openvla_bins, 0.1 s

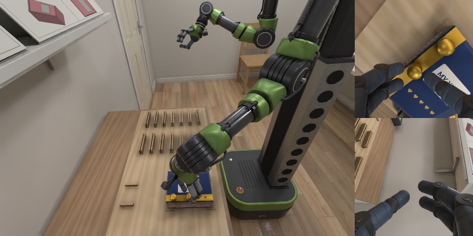R 21 -401 948, -68 63 -38, -22 -67 -71, 11, tips 0 -14 145, 12 14 147, -12 14 147. L 37 248 593, 16 83 53, -64 -32 70, 25, tips 0 22 146, 12 -20 147, -12 -20 146. Base. Camera 1452, -7 -78 -62

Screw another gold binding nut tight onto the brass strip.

128 128 128 128 128 128 22 128 128 128 128 128 128 128 128 128 128 129 128 124 94 100 52 128 128 128 128 128 128 128 128 128 128 128 128
